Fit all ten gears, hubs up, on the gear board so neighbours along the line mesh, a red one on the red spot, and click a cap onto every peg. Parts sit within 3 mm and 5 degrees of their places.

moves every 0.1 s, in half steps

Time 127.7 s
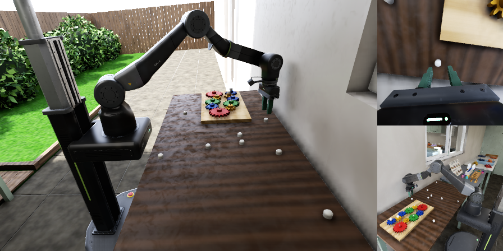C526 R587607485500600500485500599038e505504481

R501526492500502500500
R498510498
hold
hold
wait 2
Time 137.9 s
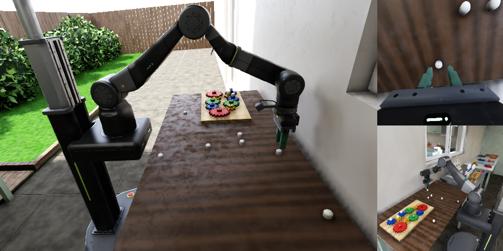C526 R578609417499600500512500599038e505501444

hold
R494528497
R493552495
R494548497
R498526500500500498500
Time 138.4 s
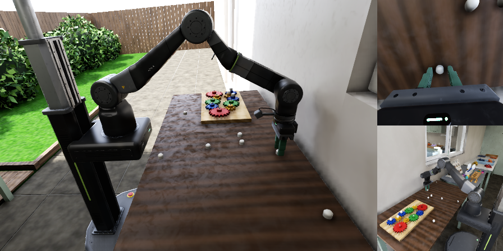C526 R577616416499600500512500599038e508505444

R498510502
hold
hold
R500502500500500500462
hold
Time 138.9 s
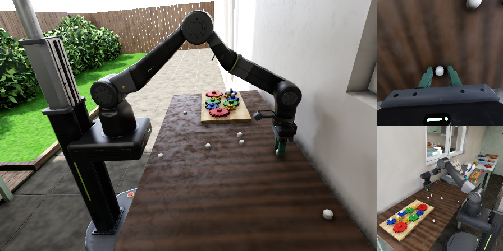C526 R577618416500600500512500599038e508505444

hold
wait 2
R498500502
hold
hold
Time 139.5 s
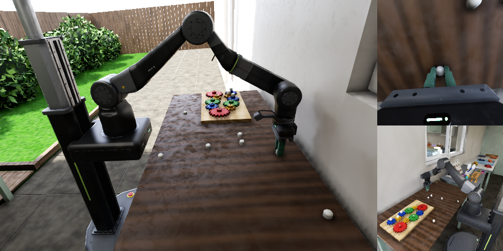C526 R577618416500600500512500599020e508505444

hold
R498476502
R497450506500498500500
R493428525500494500500
R487420551500490500500
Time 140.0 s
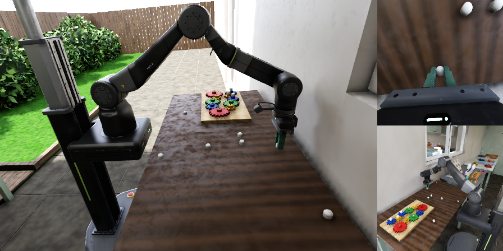C526 R577611417500600500511500599020e505499445

R481430578500490500500
R477452596500490500500
R475474606500490500500
R475484610500488500500
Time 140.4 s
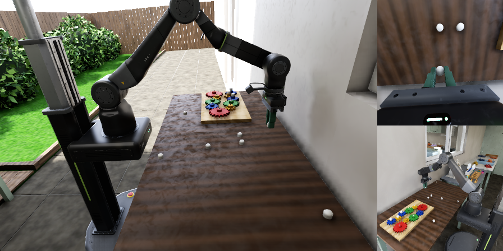C526 R573597437500600500502500600020e497488456

R473494609500488500500
R473498609502490500500
R475500610502490500500
R475500610500488500500
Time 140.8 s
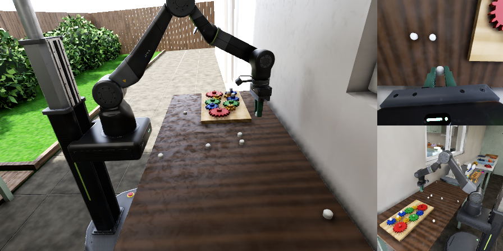C526 R567596461500600500494500600020e493484468

R473502609500488500500
R473502609502490500500
R473500609502490500500
R475500610500490500500
